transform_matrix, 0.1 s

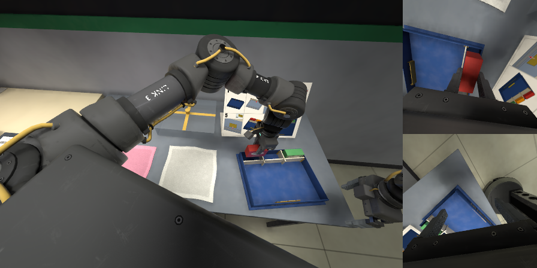R 400 -376 164, 0 0 -100, -100 0 0, 110. L 512 -61 131, 0 0 -100, 88 48 0, 34. Base. Head 25 54. Camera 116 29 681, 53 25 -81, 42 -91 0
right matrix: 0.001 -1.000 0.001 0.400 -1.000 -0.001 0.004 -0.376 -0.004 -0.001 -1.000 0.164; gripper: 0.110
left matrix: -0.479 0.878 -0.003 0.512 0.878 0.479 0.004 -0.061 0.005 -0.001 -1.000 0.131; gripper: 0.034
base: 0.000 0.000 0.000
head: 0.436 0.946

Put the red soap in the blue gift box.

right matrix: 0.001 -1.000 0.000 0.400 -1.000 -0.001 0.004 -0.375 -0.004 0.000 -1.000 0.165
left matrix: -0.478 0.878 0.000 0.513 0.878 0.478 0.000 -0.061 0.000 0.000 -1.000 0.114; gripper: 0.031
